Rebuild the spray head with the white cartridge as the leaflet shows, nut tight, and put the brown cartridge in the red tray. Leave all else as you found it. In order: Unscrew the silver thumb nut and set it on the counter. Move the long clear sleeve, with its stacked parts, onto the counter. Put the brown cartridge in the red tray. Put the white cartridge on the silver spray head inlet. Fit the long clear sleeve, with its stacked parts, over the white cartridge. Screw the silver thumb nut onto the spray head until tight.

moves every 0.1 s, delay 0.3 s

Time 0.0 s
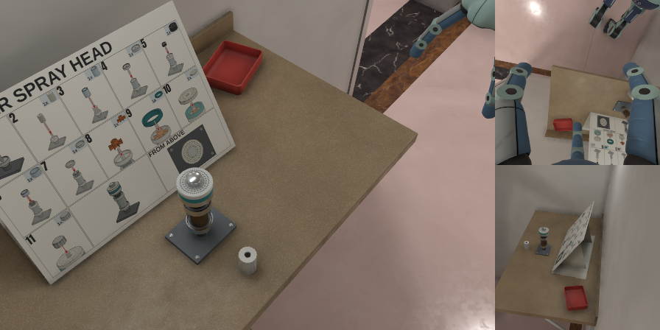C552 R581624391500600500414500448142t500418647i571541647m429541647e598554307

hold
B503499504
B510497515
B519494529
B528491542
B537488554
B543487564
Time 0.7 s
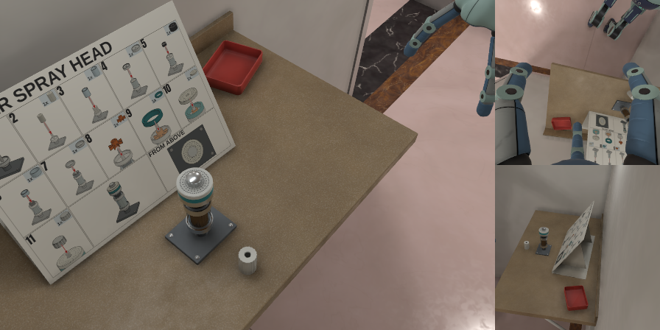C552 R577624393500600500416500446142t500418647i571541647m429541647e597554309

B546486570
B548486572
B548486571
B546487568
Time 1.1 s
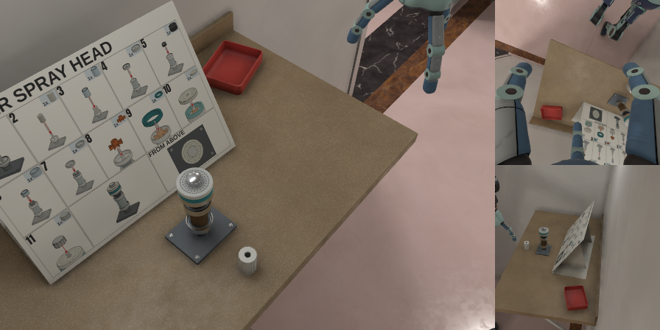C552 R556624404500600500427500432142t500418647i571541647m429541647e591554323

B541488563
B535489554
B527491542
B518494528
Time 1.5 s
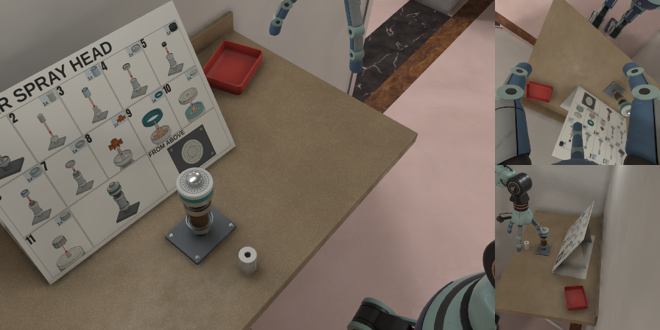C552 R528624413500600500443500418142t500418647i571541647m429541647e579554340

B509497513
hold
hold
hold
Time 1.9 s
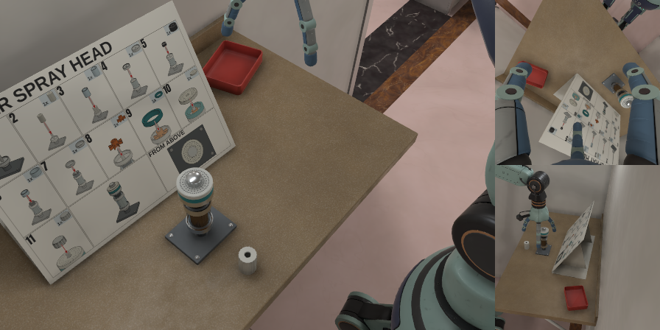C552 R512624414500600500452500412142t500418647i571541647m429541647e570554350

hold
hold
hold
hold
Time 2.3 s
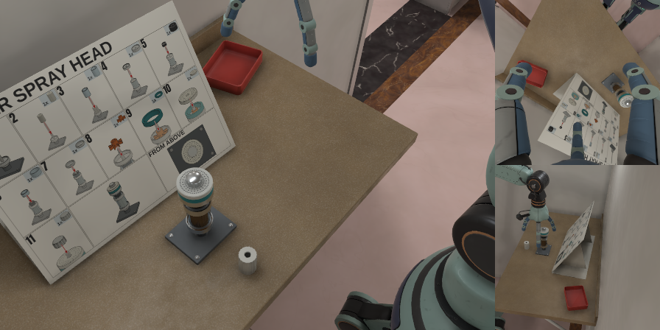C552 R513624414500600500452500412142t500418647i571541647m429541647e570554350

R498501497500506500500t500508500i493496500m507496500
R495503493500515500500t500512500i490494500m510494500
R493505489500527500500t500511500i490495500m510495500
R492506487500538500500t500508499i491495499m509495499
R489507483500546500500t500506500i491495500m509495500
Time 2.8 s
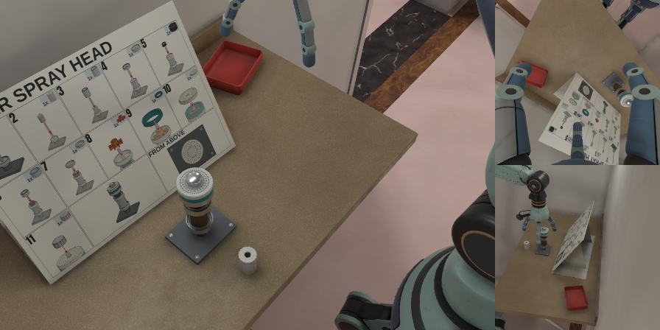C552 R512624414500600500449500414142t500420647i569540647m431540647e570554350

R487509479500552500500t500505500i491494500m509494500
R486510478500553500500t500506500i490494500m510494500
R485510477500553501500t500507500i490494500m510494500
R485509477500553501500t500508500i490494500m510494500
